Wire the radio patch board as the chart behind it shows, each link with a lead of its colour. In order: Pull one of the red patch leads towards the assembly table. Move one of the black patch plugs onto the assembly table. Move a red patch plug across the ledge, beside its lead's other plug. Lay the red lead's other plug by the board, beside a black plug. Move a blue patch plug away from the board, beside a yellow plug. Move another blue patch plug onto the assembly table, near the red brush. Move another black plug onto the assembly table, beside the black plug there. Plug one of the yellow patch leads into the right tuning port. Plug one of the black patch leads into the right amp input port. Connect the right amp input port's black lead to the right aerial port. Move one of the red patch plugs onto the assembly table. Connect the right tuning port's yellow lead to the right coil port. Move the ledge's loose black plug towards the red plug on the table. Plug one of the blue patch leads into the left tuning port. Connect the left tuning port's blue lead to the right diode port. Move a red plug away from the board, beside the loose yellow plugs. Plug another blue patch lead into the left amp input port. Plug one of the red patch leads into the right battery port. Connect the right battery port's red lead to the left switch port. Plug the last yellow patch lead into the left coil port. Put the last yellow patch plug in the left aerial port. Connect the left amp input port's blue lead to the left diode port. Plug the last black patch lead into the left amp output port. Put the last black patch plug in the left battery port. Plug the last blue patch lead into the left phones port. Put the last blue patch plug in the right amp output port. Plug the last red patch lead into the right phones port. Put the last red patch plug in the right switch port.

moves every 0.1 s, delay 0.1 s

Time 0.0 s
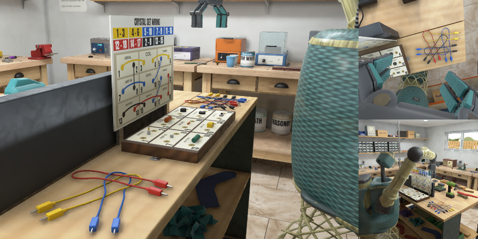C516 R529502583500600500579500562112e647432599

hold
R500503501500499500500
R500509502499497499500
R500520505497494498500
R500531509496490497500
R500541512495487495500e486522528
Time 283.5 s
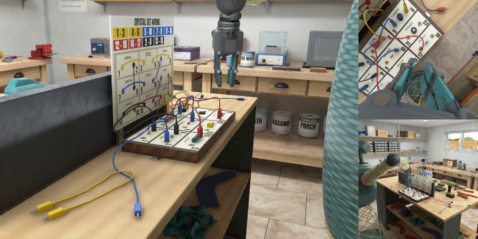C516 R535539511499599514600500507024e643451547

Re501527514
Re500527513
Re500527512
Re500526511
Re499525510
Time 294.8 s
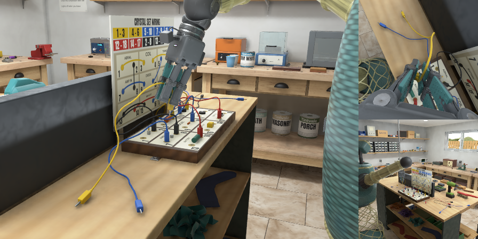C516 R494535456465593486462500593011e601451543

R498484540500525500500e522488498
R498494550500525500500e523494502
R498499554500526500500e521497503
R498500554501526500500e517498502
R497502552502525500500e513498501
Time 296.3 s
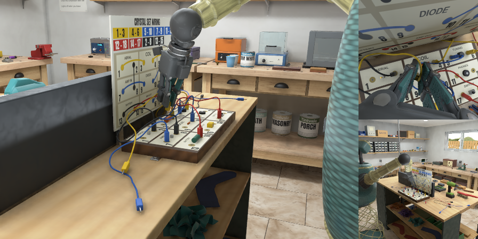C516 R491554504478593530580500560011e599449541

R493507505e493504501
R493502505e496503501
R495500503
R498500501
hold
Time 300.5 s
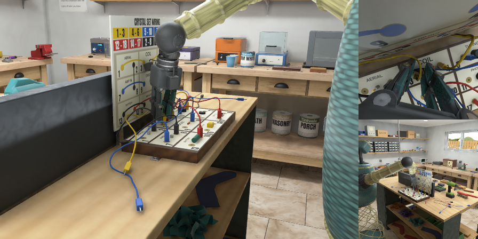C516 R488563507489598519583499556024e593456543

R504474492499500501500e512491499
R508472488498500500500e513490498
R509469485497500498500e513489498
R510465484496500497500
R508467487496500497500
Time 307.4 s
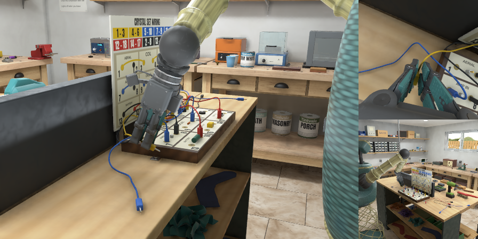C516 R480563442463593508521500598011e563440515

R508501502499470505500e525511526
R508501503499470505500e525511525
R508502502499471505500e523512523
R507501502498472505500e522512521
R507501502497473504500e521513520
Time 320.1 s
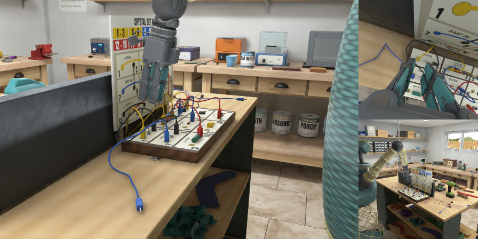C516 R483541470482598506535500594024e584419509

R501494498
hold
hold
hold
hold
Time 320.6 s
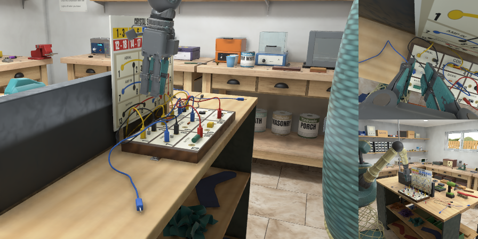C516 R484538470487599505535500594024e585420510

hold
R500500499e500503504
Re501512514
Re501521524
Re501525528
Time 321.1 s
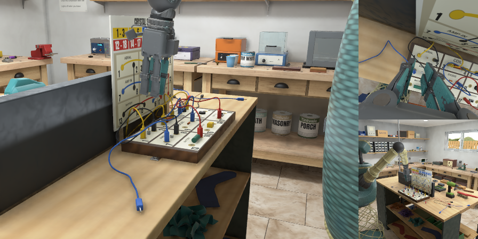C516 R484538469487599505535500594024e585425516

Re500527527
Re500529526
Re500530525
Re499530524
Re499531523
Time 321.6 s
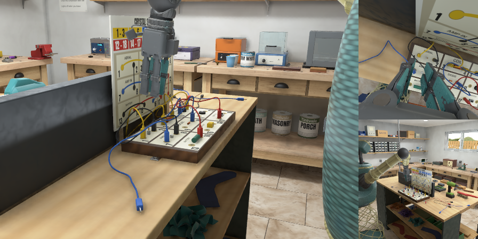C516 R484538469487599505535500594024e585437527

Re498530520
hold
hold
Re500503502
hold
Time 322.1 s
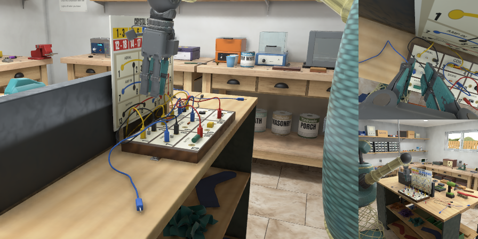C516 R484538470487599505535500594024e585448535

hold
R499495497500502500500
R499490491500504500500
R499486482500507499500
R499485474499511498500
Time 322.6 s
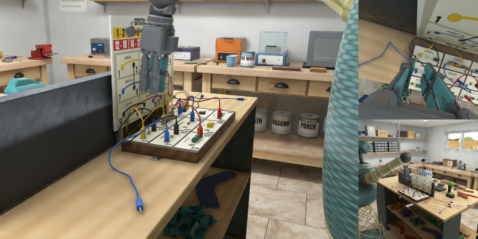C516 R483535467487599505539500592024e584447534

R498488465499514498500e481483478
R498493457499516498500e476484474
R498503452499517498500e471486471
R498512451498517498500e468488469
R498519452498517498500e466492469
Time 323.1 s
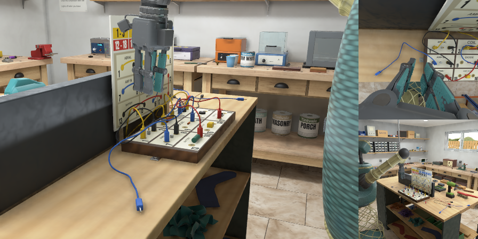C516 R483533446492600506563500578024e573438521

R498523453498517499500e466495468
R498526454498517499500e466498468
R498527454497517499500e467500467
R498528455497517499500e467502466
R498529456497517499500e469503466
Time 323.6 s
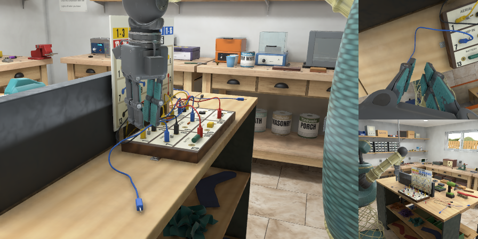C516 R482546421497600504584500554024e555435503

R498530460497517499500e470505467
R499531464498516499500e473507469
R499529472498514500500e478507474
R499526480498512500500e483507481
R499518488498509500500
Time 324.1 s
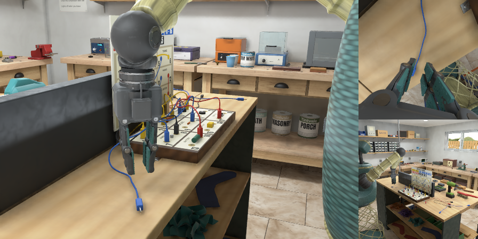C516 R481562402500600502596500527024e540438485

R500512493498506500500
R500505497
hold
R500500500
hold
hold
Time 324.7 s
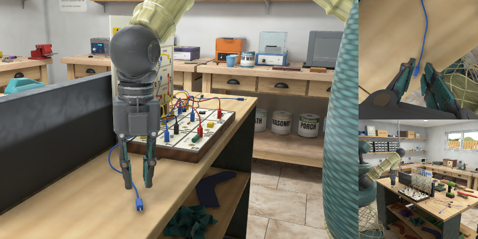C516 R481567399500600500598500520024e536440481

R500502500
R501506501
R500512501
R500516500500499500500e493508498
R500517499e492510498
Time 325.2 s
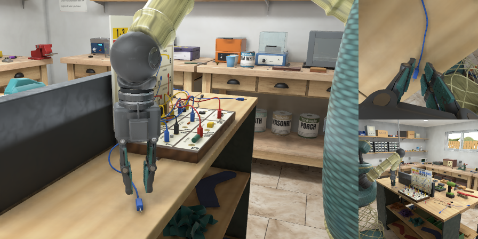C516 R481571399500600500598500521024e535442480

R500516500e493508497
R500512500e495505497
R500507500e497503498
R500503500e498502499
Re499501500
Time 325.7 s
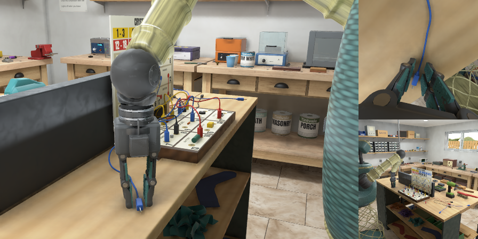C516 R481577399500600500598500521024e532444479

hold
R500502500500500500490
R500502500500500500490
R500501500500500500490
R500501500500500500494
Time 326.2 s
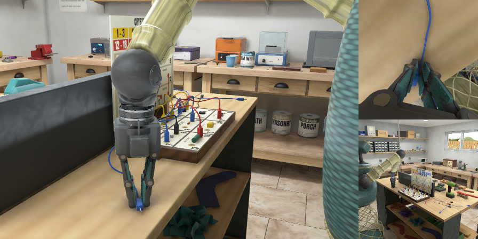C516 R481577399500600500598500521012e532444478

R500501500500500500497
hold
R500501500500500500497
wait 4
R500496500500499500494
R500491501500498500494
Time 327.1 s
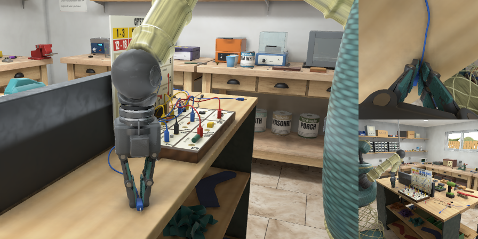C516 R481577399500600500598500521011e532444479

R501484504502494500494e507493505
R503479508504488501500e510491507
R504479512506481502500e513489508
R505481516507475503500e514488508
R505482517507472504500e516486509
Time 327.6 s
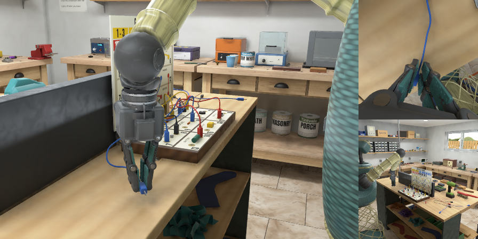C516 R483568404497600506591501542011e538439483

R505482518507471505500e518485510
R506484518507471505500e519487513
R505485519506471506500e521488516
R505490521505472507500e522491520
R506494522505472507500e523495524
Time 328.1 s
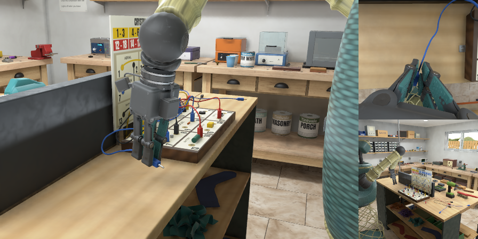C516 R485559414481597512555501583011e549432491

R507497523504472508500e525498528
R506499524503471508500e527501533
R506500524502471508500e529505537
R506500524501472508500e532510541
R507500524499472509500e536513544
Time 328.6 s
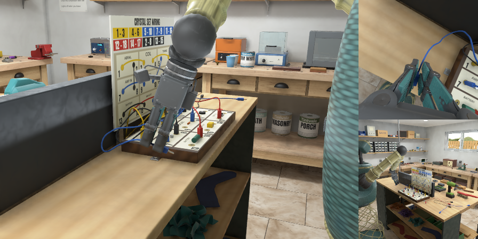C516 R488558425464593504510500599011e560433505

R507500523498471509500e539515545
R507501522498471508500e539518542
R506504521498472508506
R506509518497472508500
R506514514496474507500e521509518
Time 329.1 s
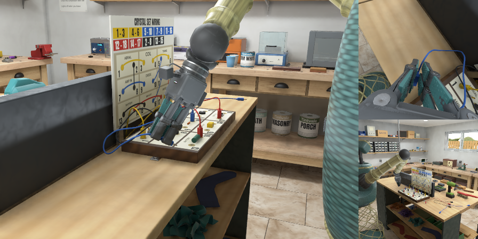C516 R491559438454586479458500591011e580441527

R506517511496479505500e511505509
R506517509498486503500e505507508
R506511507500493501500e504506506
R506505506501497499500e504500502
R506498506503499496500
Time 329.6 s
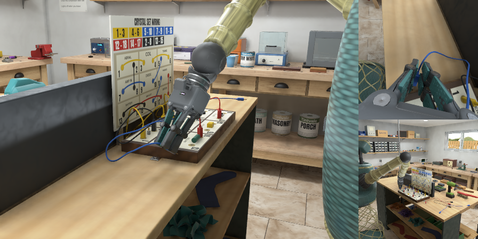C516 R495566444457581460431500572011e586446534

R506493506505500494500
R508492507507500493500e503481487
R509493508508500493500e501480486
R509494508508500492500e501486490
R507495507508500493500e500491493
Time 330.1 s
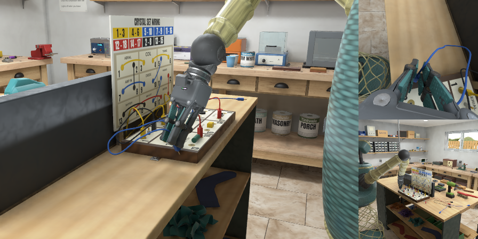C516 R498564447465587466431500572012e588440531

R506496506506500494500e500493495
R504494504504500496500e501493496
R501486502502501498500
R500477502501503499490
R499466502501507500500
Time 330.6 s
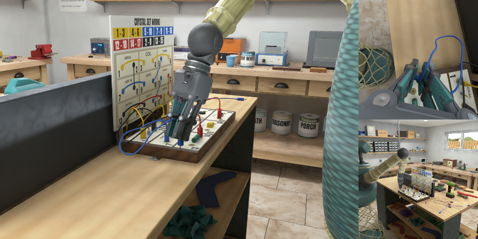C516 R500560449473592473431500572011e590436529

R499457504500511500500e527479491
R500450506500514500500e533477490
R501450509500516500500e534477489
R503458518500516500500e535480490
R506470527500516499500e535486494
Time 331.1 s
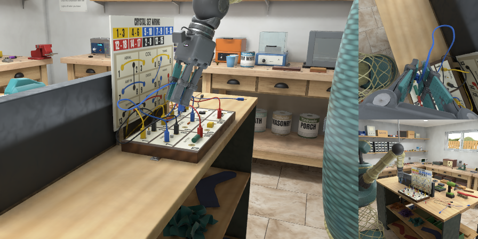C516 R500537453467592480448500585011e605425524

R509484539500517499500e536492499
R512494548500517500500e535497503
R514499552501516500500e535500504
R514501553501517500500e533500503
R513502551501517500500
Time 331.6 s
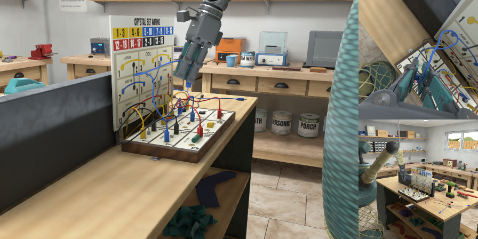C516 R506529477463593491478501598011e628422526

R512504548501517499500
R510513538501517499500e509494494
R507522527501517500500
R503532516501517500500
R501538508501516500500e463480477
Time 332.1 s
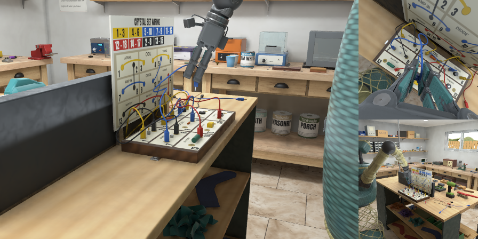C516 R511536498462593503510501599011e630418522

R500540504501515499500e455481475
R500538503500514499500e453484475
R500531502500511500500e459490480
R498524501501507500500e467496487
R493514500e476500494
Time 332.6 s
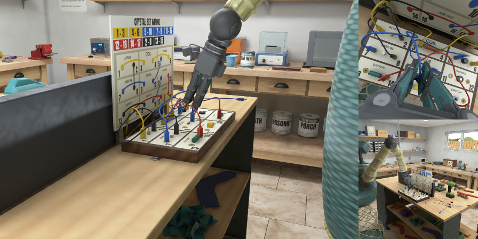C516 R511555500465593512534500594011e609412511

R489508499500501500500
R486502498
R487501498
R490499498
R493499499
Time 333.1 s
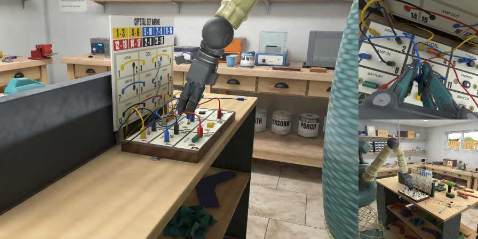C516 R506558499465593513535500594011e602413510

hold
R499500500
hold
hold
R498504500499500494500
R496508501498500490500
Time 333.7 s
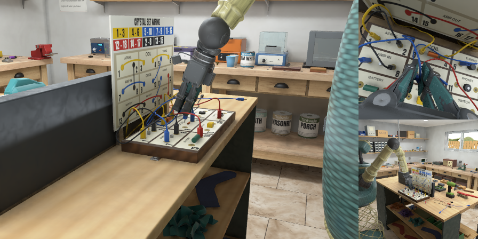C516 R504558499466593513535500594011e600414511

R496508501498500492500
R498505500
R501503499
R501504498
hold
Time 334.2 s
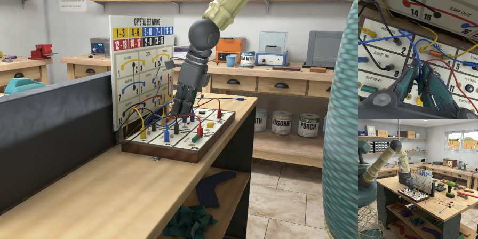C516 R503561500474596511535499594011e597418514

hold
hold
R500500500
R499501500
R499504500
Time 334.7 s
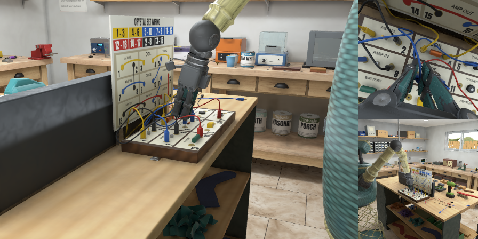C516 R503562499474596511535498594011e596418513

R500507500
R500509499
R499510500e492504501
R499512500
R499515500
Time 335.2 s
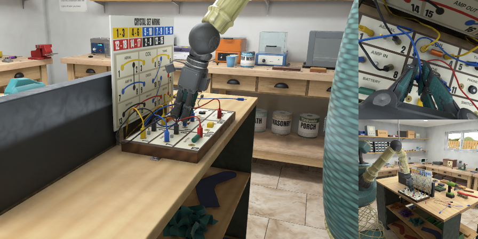C516 R503563499475596512535498594011e594418513

R499514500
R499511500
R500506500
R500501499
R500499499
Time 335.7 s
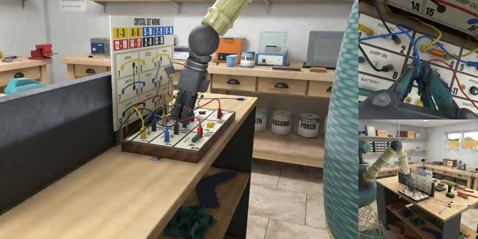C516 R503565499475596511535498594011e593419513

R500498499
hold
hold
R500498499500500500513
hold
hold
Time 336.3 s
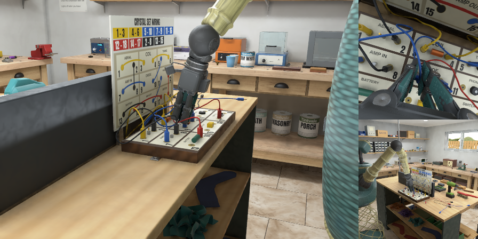C516 R503565499474596511535498594012e593418513

hold
R501499500
R502494499
R506488497499500500500
R512481495498500499500e527499509
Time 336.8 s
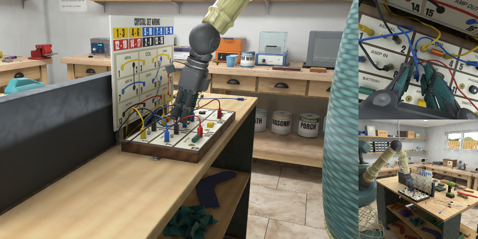C516 R503563499475596511535498594024e595418513

R518477493498500498500e535499510
R524476491497500496500e536498508
R524471490497500494500e537497507
R518464492497500493500e535498506
R511465495498499493500e527499504
